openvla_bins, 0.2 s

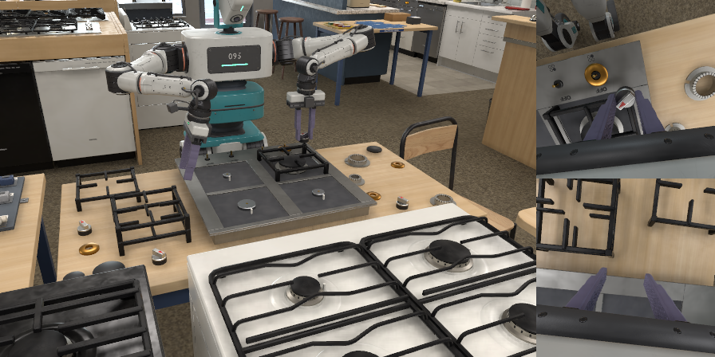R -254 -25 1415, -27 89 36, -32 -43 84, 71. L 133 -156 1692, -1 90 45, 96 -11 24, 37. Base. Camera 1529, 2 -89 -45

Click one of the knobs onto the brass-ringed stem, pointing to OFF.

89 137 107 124 124 136 141 114 125 133 129 81 106 54 128 128 128
